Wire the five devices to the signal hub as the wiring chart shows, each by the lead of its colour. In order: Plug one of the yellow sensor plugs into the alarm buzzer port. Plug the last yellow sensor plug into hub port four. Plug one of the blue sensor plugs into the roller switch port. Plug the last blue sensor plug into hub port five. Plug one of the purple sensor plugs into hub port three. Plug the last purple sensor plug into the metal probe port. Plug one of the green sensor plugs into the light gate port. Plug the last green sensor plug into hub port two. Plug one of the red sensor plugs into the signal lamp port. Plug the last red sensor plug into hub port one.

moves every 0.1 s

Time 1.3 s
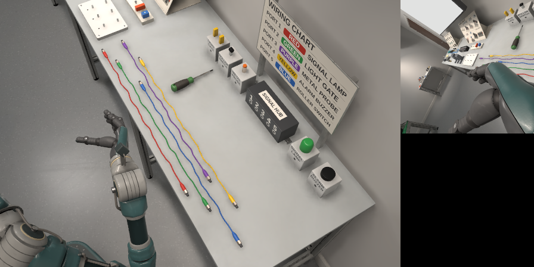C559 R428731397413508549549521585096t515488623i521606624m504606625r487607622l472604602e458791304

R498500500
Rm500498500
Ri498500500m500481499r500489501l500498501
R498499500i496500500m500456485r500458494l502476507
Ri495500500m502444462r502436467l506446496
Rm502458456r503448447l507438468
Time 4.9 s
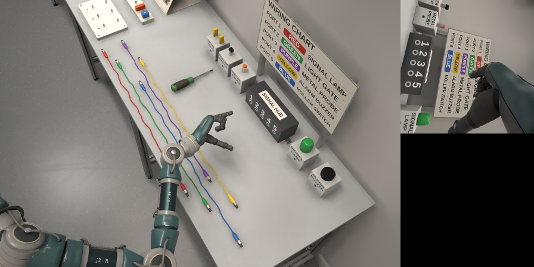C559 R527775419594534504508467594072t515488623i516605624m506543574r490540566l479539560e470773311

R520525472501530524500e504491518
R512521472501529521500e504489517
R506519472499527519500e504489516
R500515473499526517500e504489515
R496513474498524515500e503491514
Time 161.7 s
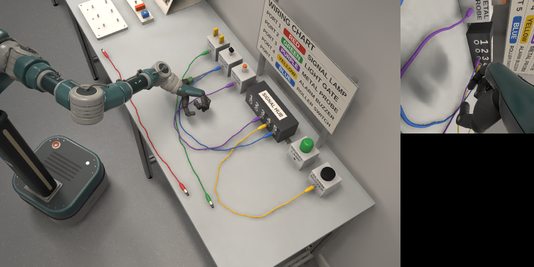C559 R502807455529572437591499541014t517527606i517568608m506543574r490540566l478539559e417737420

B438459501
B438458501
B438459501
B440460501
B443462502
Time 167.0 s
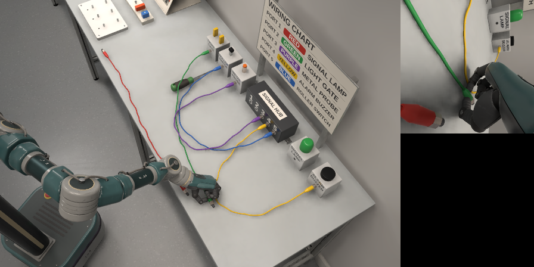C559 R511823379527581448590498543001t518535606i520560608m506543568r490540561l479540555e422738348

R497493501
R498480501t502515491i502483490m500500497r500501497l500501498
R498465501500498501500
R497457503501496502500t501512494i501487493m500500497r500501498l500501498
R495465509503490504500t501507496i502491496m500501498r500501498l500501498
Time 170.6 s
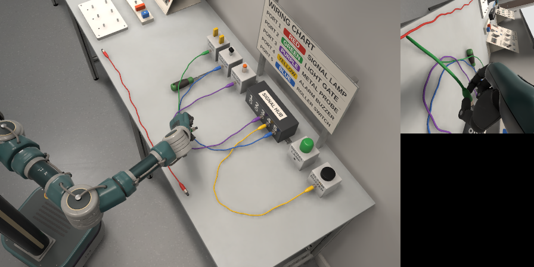C559 R493794433551580531450499586003t518534606i518559608m506546563r490543556l478542551e422748345

B518491500
B531483499
R502502503 B543477499
B552473499
B556471500
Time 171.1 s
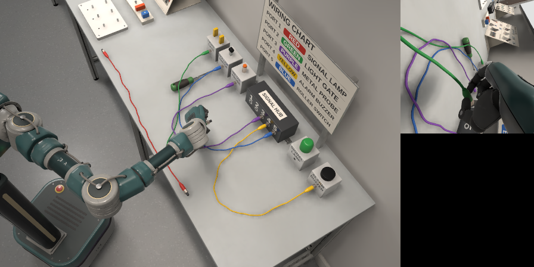C559 R509795442551580531450499587003t518534606i518559608m506546563r490543556l478542551e437748355

B556471500
B553473499
B547476499
B538481499
B525487500
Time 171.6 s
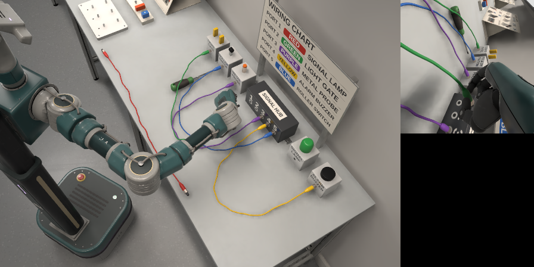C559 R533795458551580531450499587003t518534606i518559608m506546563r490543556l478542551e461748370

B512494499
hold
hold
hold
hold
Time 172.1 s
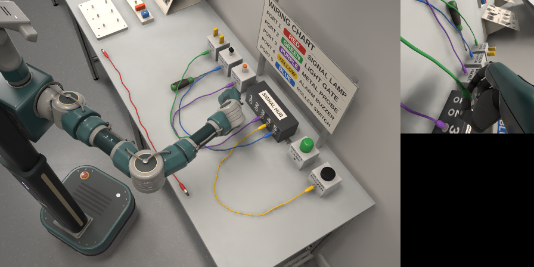C559 R535794458552580531450499587003t518534606i518559608m506546563r490543556l478542551e464748372

hold
hold
hold
hold
R501505501497499498500
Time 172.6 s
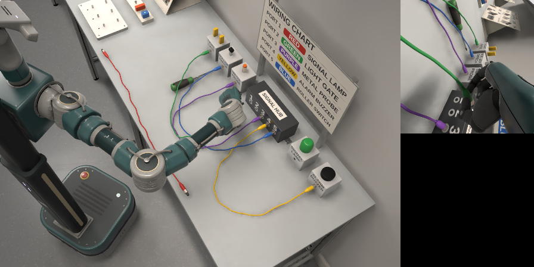C559 R536794459552580531450499587003t518534606i518559608m506546563r490543556l478542551e464748372

R505513503493499496500
R508522506489498494500
R510527507486498493500
R512530507485498492500
R513531507484498492500t502509495i502491494
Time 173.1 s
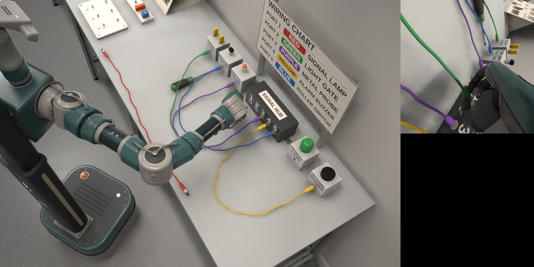C559 R541806461558579517449520583003t518534606i518559608m506546563r490543556l478542551e469750379

R513527507486498493500t502511494i503489493
R513520507489498494500t502513493i503488492
R513511507494499496500t501514493i502486492
R512503507i500487492
R507499505t501508496i498491495
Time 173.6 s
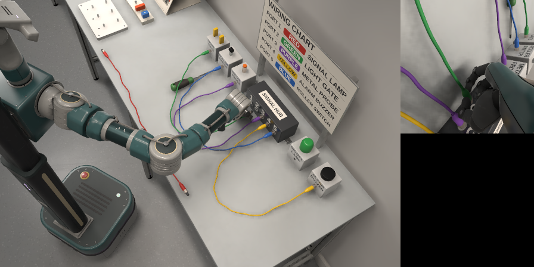C559 R549815465564576506449537578002t518535606i522559608m506546563r490543556l478542551e475754388

Rt501507497i498492496
R499499500
Ri501493496
hold
hold
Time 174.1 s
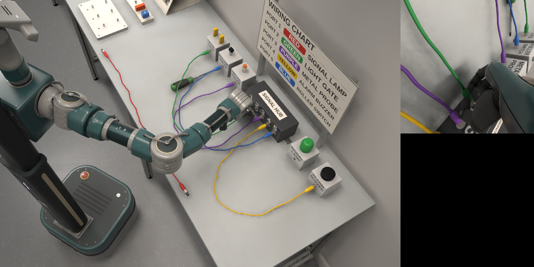C559 R550815465565576506449537578003t518534606i518559608m506546563r490543556l478542551e475755389

R499499501
R499499502500500499500
R500499503500500498500
R501499503501500498500
R503499503
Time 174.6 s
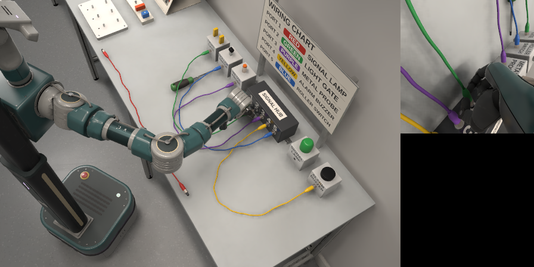C559 R550815466566575507450537578003t518534606i518559608m506546563r490543556l478542551e476755390

R504499503
R503498503
R501498502t500509496i501492496
Rt500511495i502490495
Rt500512494i502489494
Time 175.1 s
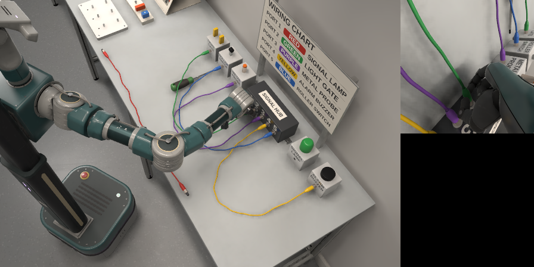C559 R552815467566575507450537578003t519534606i518559608m506546563r490543556l478542551e476756391

Rt501514493i503487493
Rt501516491i503485491
R500499501t501518490i502484489
R503500503i499484489
R509499505t502518489
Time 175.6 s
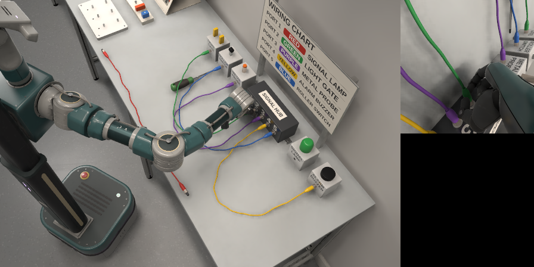C559 R552815467566575507450537578003t519534606i518559608m506546563r490543556l478542551e476756392

R512498505
R513498505
R511499504
R510500503500501500500
hold
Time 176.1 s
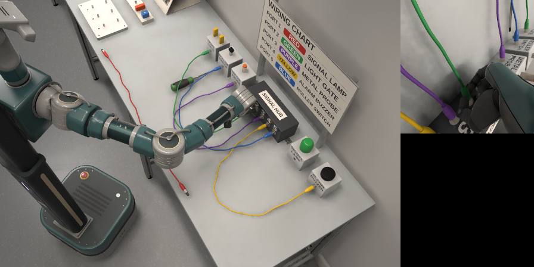C559 R554815469567574508449537577003t522534606i518559608m506546563r490543556l479542550e477757395

hold
R508500502
R505499501
R501499500
R498499500
R496499499499502502500
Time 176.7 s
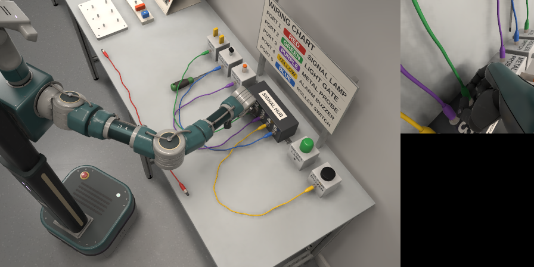C559 R554815469567574508449537577003t521534606i518558608m506546563r490543556l479542550e477757393

hold
R497498500
hold
hold
Rt500510495i502491495
Rt501500500i500499500
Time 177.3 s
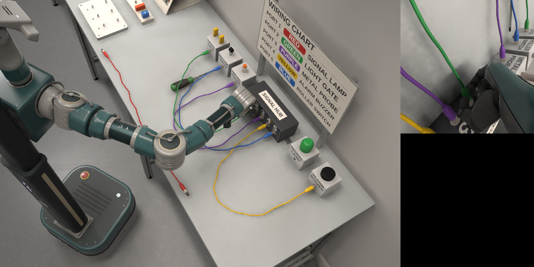C559 R554815468566574508449537578003t520534606i518558608m506546563r490543556l478542550e477756393

Rt500499500i500501500
Rt500498500i500502500
Rt500498499i500502499
Rt500497501i499503500
Rt498493500i499507500m500499504r500498504l501498503
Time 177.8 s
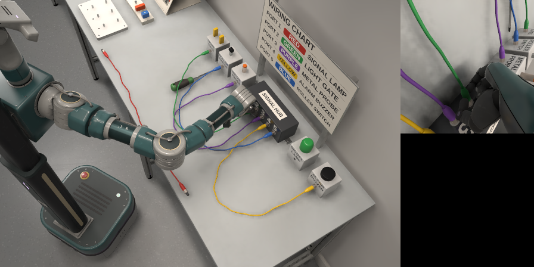C559 R553814468566575507449537578008t521531607i518562608m506546563r490543556l478542550e477756393

Rt497495500i499506500m500499506r500499504l500498504
Rr500498507l501498508
Ri500501499m500500506l500499508
Rm500500505r500500504
Rm500499505r500500502l500500506
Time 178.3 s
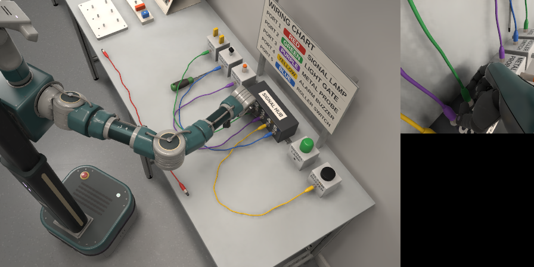C559 R553814468566575507449537578014t518526607i517567608m506544571r490541564l479539559e477756393

Rr500500502l500500505
hold
hold
R495489498l500500502
R491480495500502500500
R487476489501506499500l501500500
